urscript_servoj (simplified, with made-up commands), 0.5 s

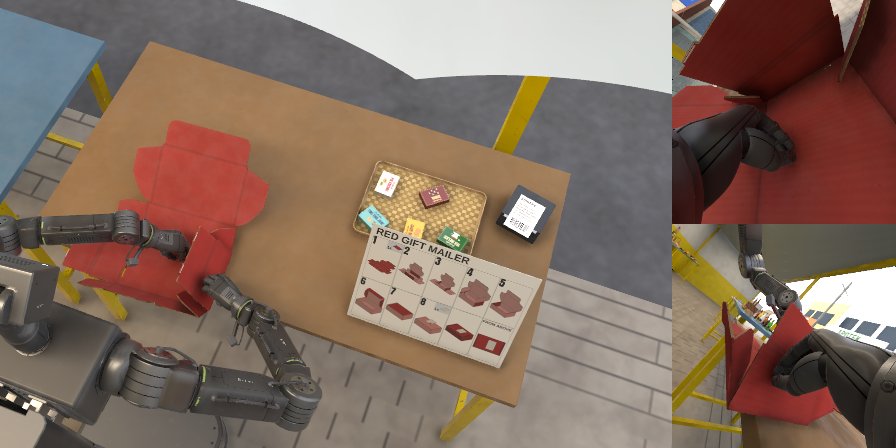R joints 27 64 -72 103 -1 30 45, 387 -136 857, 23 62 -75, 26 70 66, 0, tips 12 32 105, 17 42 104, 3 47 105, -11 47 102, -23 49 92. L joints 45 29 -76 95 52 -48 -2, 457 -6 815, 0 1 -100, -43 90 0, 3, tips 12 -32 105, 17 -47 105, 3 -47 105, -10 -47 102, -23 -49 91. Torso joints 771. Base. Camera -138 -606 2533, 44 12 -89, 34 -94 4
right: servoj([0.4709, 1.1104, -1.2636, 1.7985, -0.0253, 0.5176, 0.7781])
right: rq_move(254)
right: set_thumb([0.012, 0.032, 0.105])
right: set_index([0.017, 0.042, 0.104])
right: set_middle([0.003, 0.047, 0.105])
right: set_ring([-0.011, 0.047, 0.102])
right: set_little([-0.023, 0.049, 0.092])
left: servoj([0.7919, 0.5068, -1.3186, 1.6603, 0.9077, -0.8295, -0.0340])
left: rq_move(246)
left: set_thumb([0.012, -0.032, 0.105])
left: set_index([0.017, -0.047, 0.105])
left: set_middle([0.003, -0.047, 0.105])
left: set_ring([-0.010, -0.047, 0.102])
left: set_little([-0.023, -0.049, 0.091])
set_torso([0.771])
set_base([0.000, 0.000, 0.0000])

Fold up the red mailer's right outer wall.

right: servoj([0.2804, 1.1299, -1.1051, 1.7845, 0.1501, 0.5810, 0.5928])
right: rq_move(228)
right: set_thumb([0.012, 0.032, 0.104])
right: set_index([0.019, 0.060, 0.108])
left: servoj([0.7813, 0.5028, -1.3229, 1.6433, 0.9055, -0.8138, -0.0408])
left: rq_move(237)
left: set_thumb([0.014, -0.030, 0.105])
left: set_index([0.018, -0.049, 0.105])
left: set_ring([-0.010, -0.048, 0.102])
set_torso([0.770])
set_base([0.000, 0.000, 0.0001])
